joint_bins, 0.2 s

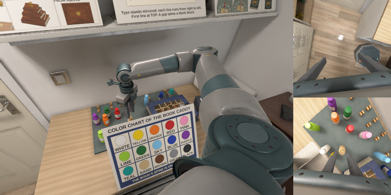R joints 82 60 -93 115 -98 82 35, 527 -341 134, 0 0 -100, 34 -94 0, 40. L joints -3 108 5 112 107 -85 23, 435 545 332, 0 0 -100, 0 -100 0, 128. Torso joints 824. Base. Head -45 42. Camera 113 -59 696, 52 -53 -67, -71 -71 0

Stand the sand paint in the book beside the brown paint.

127 128 127 128 127 127 128 79 128 128 128 128 128 128 128 255 128 128 128 128 128 128
